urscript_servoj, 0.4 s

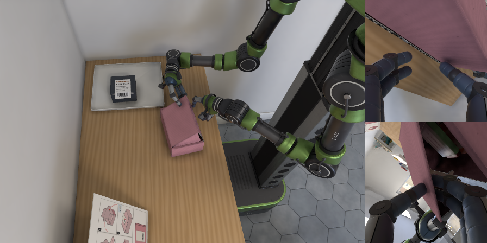R joints 16 2 82 98 -92 124, 458 -94 141, -19 91 -37, -62 -41 -67, 2, tips 0 -7 143, 12 12 145, -12 12 146. L joints -42 -21 118 13 -27 165, 379 -71 108, 34 -37 -86, 56 -65 51, 39, tips 0 28 146, 12 -28 147, -12 -28 146. Torso joints 721. Base. Camera 589 595 1123, -11 -52 -85, -99 14 4
servoj([0.2708, 0.0431, 1.4243, 1.7153, -1.6015, 2.1700]) # right
rq_move(251) # right
set_thumb([0.000, -0.007, 0.143]) # right
set_index([0.012, 0.012, 0.145]) # right
set_middle([-0.012, 0.012, 0.146]) # right
servoj([-0.7328, -0.3713, 2.0662, 0.2271, -0.4770, 2.8861]) # left
rq_move(176) # left
set_thumb([0.000, 0.028, 0.146]) # left
set_index([0.012, -0.028, 0.147]) # left
set_middle([-0.012, -0.028, 0.146]) # left
set_torso([0.721])
set_base([0.000, 0.000, 0.0000])

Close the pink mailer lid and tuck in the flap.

servoj([0.2620, 0.0918, 1.3355, 1.7421, -1.6598, 2.1638]) # right
rq_move(255) # right
set_thumb([0.000, 0.006, 0.137]) # right
set_index([0.012, 0.011, 0.145]) # right
set_middle([-0.012, -0.015, 0.129]) # right
servoj([-0.7304, -0.3751, 2.0534, 0.2246, -0.4434, 2.8847]) # left
rq_move(174) # left
set_thumb([0.000, 0.029, 0.145]) # left
set_base([0.000, 0.000, 0.0001])
